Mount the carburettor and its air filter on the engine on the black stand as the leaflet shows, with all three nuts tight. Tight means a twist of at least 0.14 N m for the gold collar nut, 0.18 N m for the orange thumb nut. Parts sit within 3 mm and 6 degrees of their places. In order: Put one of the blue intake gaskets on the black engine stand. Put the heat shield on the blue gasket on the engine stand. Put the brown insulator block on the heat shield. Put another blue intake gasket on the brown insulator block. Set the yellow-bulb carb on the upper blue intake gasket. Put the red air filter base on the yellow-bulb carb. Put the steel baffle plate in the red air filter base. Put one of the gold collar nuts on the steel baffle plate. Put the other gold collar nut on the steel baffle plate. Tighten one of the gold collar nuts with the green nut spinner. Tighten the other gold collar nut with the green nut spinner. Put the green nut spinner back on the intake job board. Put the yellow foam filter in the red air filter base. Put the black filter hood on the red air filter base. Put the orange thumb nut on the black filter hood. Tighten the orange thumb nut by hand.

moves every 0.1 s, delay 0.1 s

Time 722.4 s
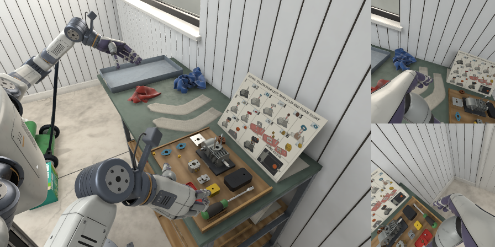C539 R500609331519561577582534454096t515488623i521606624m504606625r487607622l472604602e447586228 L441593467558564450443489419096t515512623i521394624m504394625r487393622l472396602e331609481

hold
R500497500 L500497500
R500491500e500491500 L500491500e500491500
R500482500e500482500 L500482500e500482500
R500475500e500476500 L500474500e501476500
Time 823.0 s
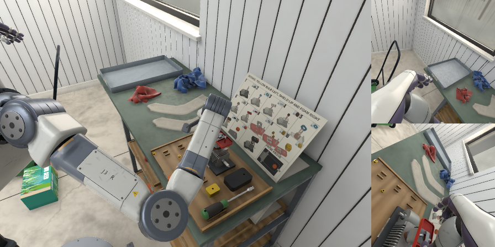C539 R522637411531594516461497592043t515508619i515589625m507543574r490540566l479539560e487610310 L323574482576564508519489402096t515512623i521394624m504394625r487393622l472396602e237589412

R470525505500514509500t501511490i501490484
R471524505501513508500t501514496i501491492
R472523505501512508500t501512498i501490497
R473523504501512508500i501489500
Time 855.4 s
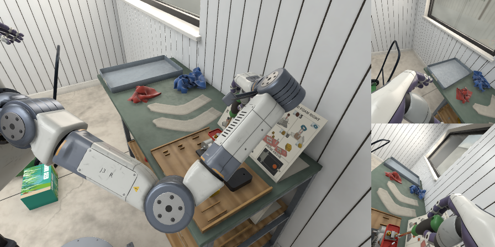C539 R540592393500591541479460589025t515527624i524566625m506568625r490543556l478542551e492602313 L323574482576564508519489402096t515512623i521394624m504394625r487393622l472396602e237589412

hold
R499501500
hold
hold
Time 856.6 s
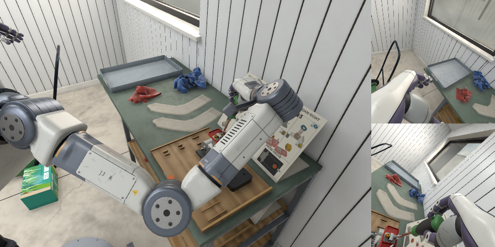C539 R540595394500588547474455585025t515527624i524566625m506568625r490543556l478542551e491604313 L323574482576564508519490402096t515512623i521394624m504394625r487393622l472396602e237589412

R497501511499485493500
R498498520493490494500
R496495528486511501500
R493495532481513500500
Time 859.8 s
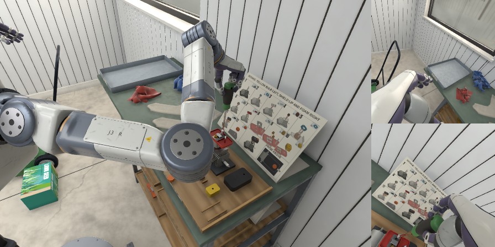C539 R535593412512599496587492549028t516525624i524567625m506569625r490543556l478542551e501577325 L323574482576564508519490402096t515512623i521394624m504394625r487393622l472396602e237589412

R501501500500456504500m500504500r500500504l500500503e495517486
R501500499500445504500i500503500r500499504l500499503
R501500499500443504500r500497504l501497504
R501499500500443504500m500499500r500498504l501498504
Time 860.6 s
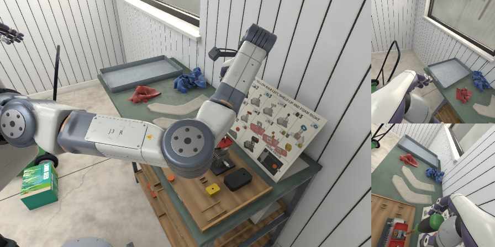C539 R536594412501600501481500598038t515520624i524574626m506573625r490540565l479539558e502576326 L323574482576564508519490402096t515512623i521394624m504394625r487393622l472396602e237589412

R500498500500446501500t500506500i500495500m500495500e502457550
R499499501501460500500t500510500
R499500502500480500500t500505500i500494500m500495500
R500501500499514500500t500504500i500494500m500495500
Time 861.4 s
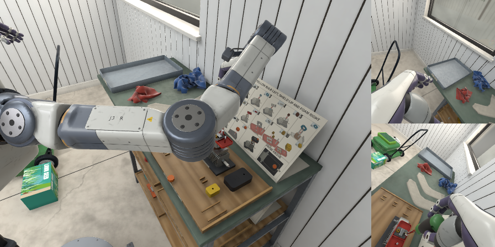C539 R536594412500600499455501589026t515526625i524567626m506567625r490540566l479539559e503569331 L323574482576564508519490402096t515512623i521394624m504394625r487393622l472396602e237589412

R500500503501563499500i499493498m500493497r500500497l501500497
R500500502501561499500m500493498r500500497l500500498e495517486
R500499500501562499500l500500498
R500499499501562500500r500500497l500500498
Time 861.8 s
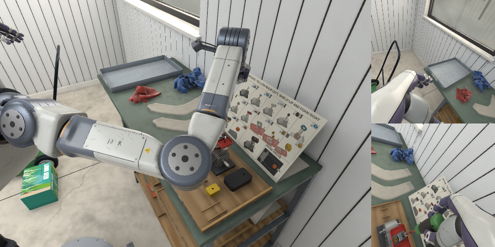C539 R536594412500600500547500588024t515528624i524567625m506567625r490540561l479539555e500582322 L323574482576564508519489402096t515512623i521394624m504394625r487393622l472396602e237589412

R501499500500564500500
R501500501500565500500r500501497l500501498
R500500501500563500500t501512497i499494499m499494498
R499499500499549499500t501505499i500498500m500497499r499500500l501500500
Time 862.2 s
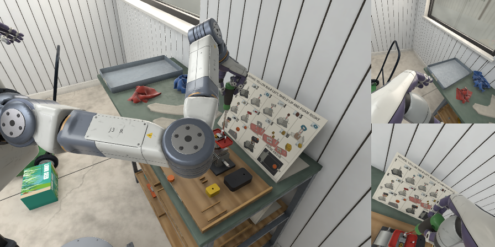C539 R536594412500600501598500522024t515528624i524567625m506567625r490541558l479540553e502575326 L323574482576564508519490402096t515512623i521394624m504394625r487393622l472396602e237589412

R500499499499529500500t500499500i500501500m500501500r500499502l500499501
R501500499499494500500t500497500i500503500m500503500
R501500499499462501500t500496500i500505500m500505500
R500500499499442500500t500494500i500505500m500505500r500500502l500500502
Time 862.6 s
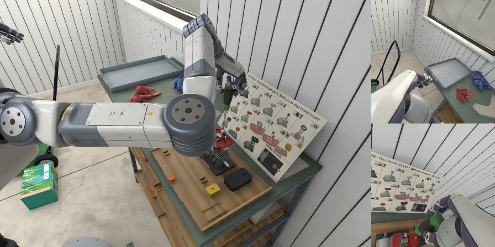C539 R536594412500600501600500493028t515526624i524569625m506569626r490540559l478539553e503567333 L323574482576564508519489402096t515512623i521394624m504394625r487393622l472396602e237589412

R500500499500437500500i500502500m500503500l500500503e493537470
R499500500501436500500r500500502
R500500501500436500500r500500502
R500500501501437500500r500500502l501500502
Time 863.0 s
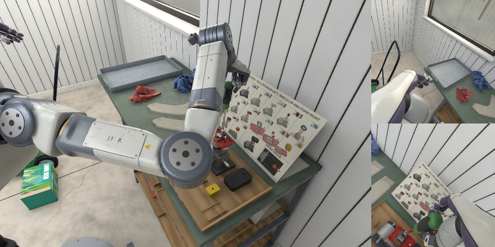C539 R536594412500600499567501574038t515521624i524573625m506574625r490540562l478539556e500580322 L323574482576564508519490402096t515512623i521394624m504394625r487393622l472396602e237589412

R500500501501438500500r500500502
R500500500501438500500r500500502
R500499500501438500500r500500502l500500502
R500500500501438501500
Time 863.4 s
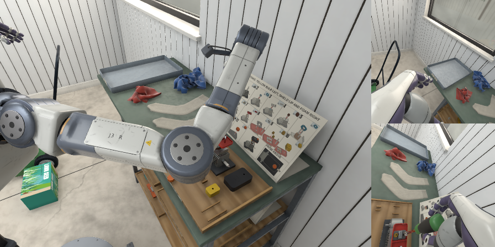C539 R536594412500600499490501599038t515520624i524573625m506574625r491540564l479539558e501579324 L323574482576564508519490402096t515512623i521394624m504394625r487393622l472396602e237589412

R499500500500437500500r500501502e504451546
R499499501501446500500t500510500i500495500m500495500
R499500502501464500500
R500499501500495500500t500504500i500495500m500495500
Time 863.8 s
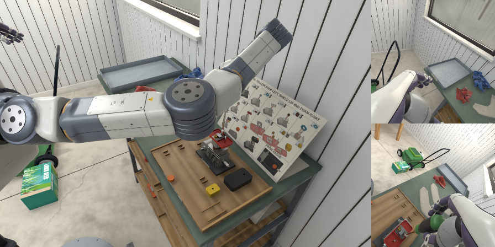C539 R535594412500600501424500565030t515525624i524570625m506571626r491540566l479539559e503562339 L323574482576564508519490402096t515512623i521394624m504394625r487393622l472396602e237589412

R501500499499530500500t500499500i500495500
R500500497500554500500t500502499i500499499m500498499
R500501498501564500500t501510498i499498499m500497499r499500498l500500499
R500500500501564500500t502515496i499496498m500495498r499500497l500500497
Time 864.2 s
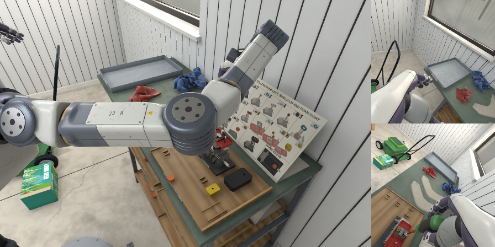C539 R536594412500600499446501584026t515526624i524566625m506568625r491541566l479539559e503566333 L323574482576564508519489402096t515512623i521394624m504394625r487393622l472396602e237589412

R501500502501563500500t502515496i499494499m500494498l501500497e493536474
R500499502501561500500t501513497r500500497
R500499501500561500500m500493498r500500497l501501498
R500499500500562500500l501500498
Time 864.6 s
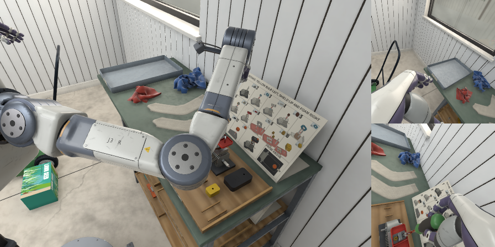C539 R536594412500600500528500596024t515529624i524566625m506569625r490540563l479539557e500581322 L323574482576564508519489402096t515512623i521394624m504394625r487393622l472396602e237589412

R501500500500564500500r500500497l500500498
R500500500500564499500
R500500501500565500500r500501497l500500498
R500500501499557500500t501508498i500496499m500496499r500500499
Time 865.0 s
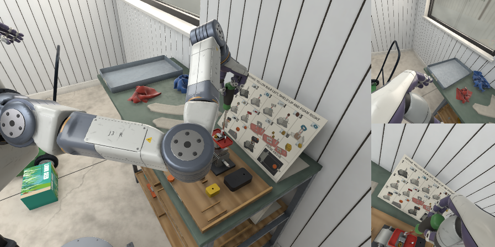C539 R536594412499600501591500542024t515529624i524566625m507569625r490540560l479540554e501577325 L323574482576564508519490402096t515512623i521394624m504394625r487393622l472396602e237589412

R500499500499540500500t500501500i500499500m500499500r500500501l500500501
R500499499499512500500t500498500i500502500m500502500
R500500499499477500500t500496500i500504500m500504500
R500500499499451500500t500493500i500506500m500506500r500500501l501500501
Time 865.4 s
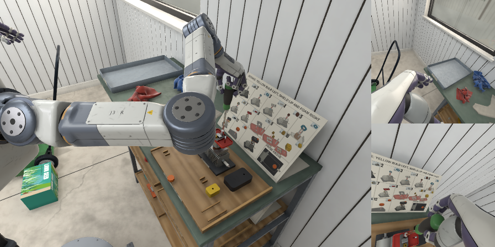C539 R536594412500600501599500490026t515527624i524567625m507570626r490540560l478540554e503566334 L323574482576564508519489402096t515512623i521394624m504394625r487393622l472396602e237589412

R500500499500438500500m500503500r500500502l501500502e494541468
R500500499500435500500r500501503l500500502
R501501500500436500500m500499499r500501503
R500500501501438500500r500500502l500500502
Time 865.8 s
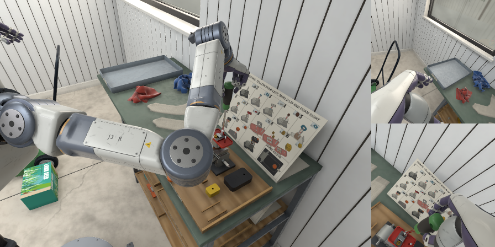C539 R536594412500600499574501567038t515521624i524573625m507574626r490541563l478540556e501579323 L323574482576564508519490402096t515512623i521394624m504394625r487393622l472396602e237589412

R500500501501439500500r500500502
R500500500501439500500l500500502
R500500500501438500500r500500502
R500499500501438501500r500499501
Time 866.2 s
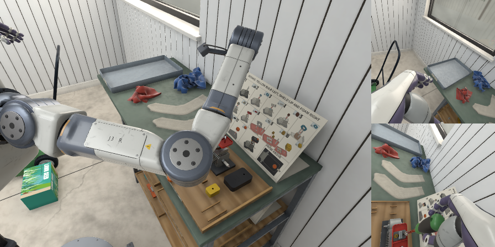C539 R536594412500600499500501600038t515521624i524573625m507574625r490541565l478539558e501581323 L323574482576564508519490402096t515512623i521394624m504394625r487393622l472396602e237589412

R500499501500438501500l501500501e505450540
R500499501501440500500t500505500i500495500m499495500
R498500502501454500500m499490500
R499499501501473500500t500505500i500495500m500494500
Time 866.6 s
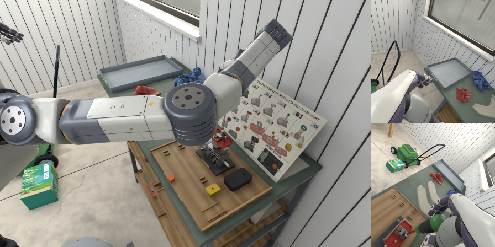C539 R535594412500600500427500569033t515523624i524571625m506571625r490540566l479539559e503563337 L323574482576564508519490402096t515512623i521394624m504394625r487393622l472396602e237589412

R500500500500489500500t501500500i500495500m500501500
Rt500502500i500499500m500499500
Rt500507498i499498499m500495498r500500499l500500499
Rt500512497i499496499m500492498r500500497l500500497
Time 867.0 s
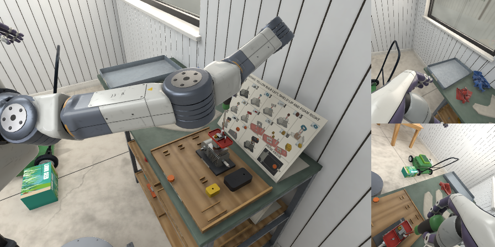C539 R535594412500600501418500557029t515524625i524566625m506569626r490540566l479539559e502559345 L323574482576564508519490402096t515512623i521394624m504394625r487393622l472396602e237589412

Rt501515496i499495498m500491497
R500500500499513500500r500500497l501500497
R501500500499536500500i499495499r500500497
R502500500500554500500t500509498i500497500m500493498r500500497l501501498
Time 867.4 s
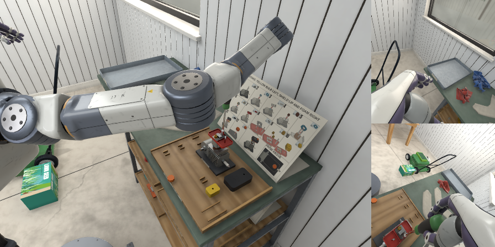C539 R535594413500600500421500561026t515526624i523565625m506568625r490540563l479540556e502559344 L323574482576564508519489402096t515512623i521394624m504394625r487393622l472396602e237589412

R501500500501561500500t500510498m500492498r500500497l500500498
R501500501501562500500t500513497i500495499m499491497r500500497l500500498
R500500502501562499500l500500498
R500500502500563500500t500514496r500501498l500501498e494526482
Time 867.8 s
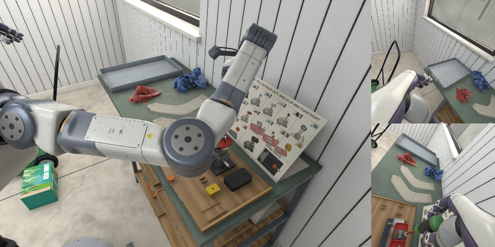C539 R536594412500600500484500599026t515525624i524565625m506568625r490540559l479540554e502575327 L323573481576564508519490402096t515512623i521394624m504394625r487393622l472396602e237589412

R500500501500562500500
R501500500500561500500t501514497l500501499
R501500499500563500500r499501499l500501499
R500500500500564500500
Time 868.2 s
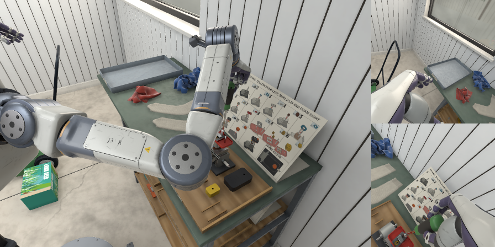C539 R536594413499600500570500571026t515525624i524565625m506568625r491541557l479541552e500582322 L323574482576564508519490402096t515512623i521394624m504394625r487393622l472396602e237589412

R500500500500565500500
R500500500499559499500t500509498i499497499m500494498r500501500
R501500500499542500500t500502500i500499500m500499500r501500500
R501500500499516500500t500498500i500502500m500502500
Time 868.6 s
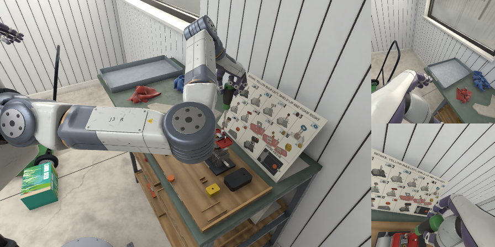C539 R536594413500600501600500497026t515525624i524565625m506568625r490542557l478542551e502570331 L323574482576564508519489402096t515512623i521394624m504394625r487393622l472396602e237589412

R501500499499481501500t500497500i500504500m500504500r500499500
R500501499499453500500t500496500i500505500m500505500
R500500499500438500500i500505500m500503500r499500501l500500501e495542467
R500500499500436500500i500504500r500500503l500499501
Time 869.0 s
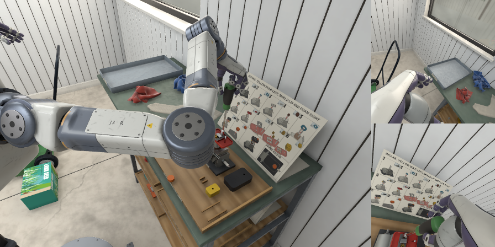C539 R536594413500600500596500528035t515521625i524569625m506573626r490541557l478542551e502572329 L323574482576564508519489402096t515512623i521394624m504394625r487393622l472396602e237589412

R500500499500437499500r500499504l501498505
R500500501500438500500r500499506l500499503
R500500501501438500500i500501500r500500505l500499502
R500500501501438500500l500500502
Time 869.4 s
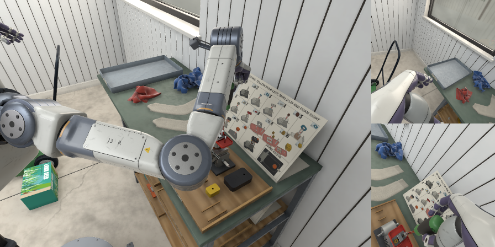C539 R536594413500600499552501585038t515520625i524572625m506573625r490540561l479540555e500582322 L323574482576564508519490402096t515512623i521394624m504394625r487393622l472396602e237589412

R500500500501438500500m501500500r500500502
R500499500501438500500r500500502
R500499500500437501500l500500502
R500499501500439500500t500506500i500496500m500495500l501499503e501450551
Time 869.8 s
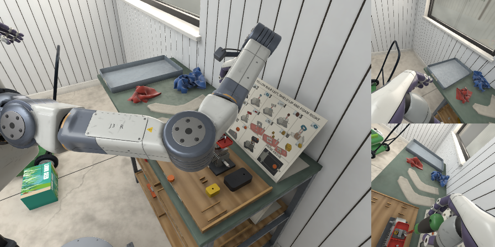C539 R536595412500600500462500592038t515520625i524573625m507573625r490540565l478540557e502573328 L323574482576564508519490402096t515512623i521394624m504394625r487393622l472396602e237589412

R499498501501453500500i500490500
R498500502501474501500t500506500i500496500m500495500
R500500499500509500500t501500500i499500500m500495500
R501501498499540500500t501504499i499498499m500499499
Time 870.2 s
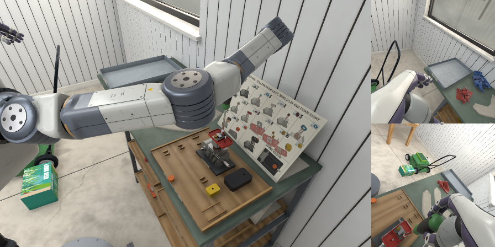C539 R536594413500600501420500561029t515524625i524568626m507568626r490540566l479539559e502559344 L323574482576564508519489402096t515512623i521394624m504394625r487393622l472396602e237589412

R501501497500558500500t501509498i499494499m500497499r500500498l500500499
R501501499501563500500t501515497i499492499m499495498r500500497l500500497
R500500502501563500500t501516496m499494498
R500500503501562500500i499492498m500493498r500500497l501500497
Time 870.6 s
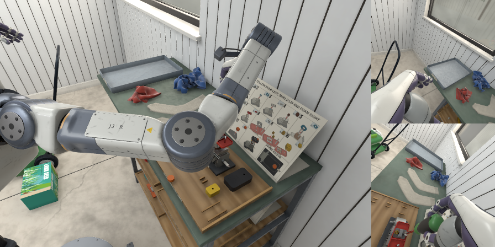C539 R536594412500600500482500598027t514525624i523568626m506567625r490540564l479539557e502573328 L323573481576564508519490402096t515512623i521394624m504394625r487393622l472396602e237589412

R500500502500562499500t502515496i499491498r500500497e495520486
R501500500500562499500r500500497l501501498
R500500499500562500500r500500497l500500498
R500500500501564500500
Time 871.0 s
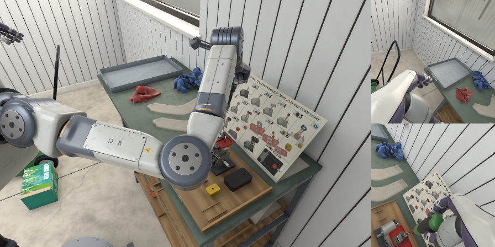C539 R536594413500600499552501585027t514526624i524567626m507567625r491540561l479539555e500582322 L323574482576564508519489402096t515512623i521394624m504394625r487393622l472396602e237589412

R500500501500564500500t503515497r500501497l500500498
R500500501499565500500t503514497i499492498r500500498
R500500500499553499500t501507499i500496499m500497499r500500499
R500500500499534499500t499500500i500501500m500501500r500499502l500500501
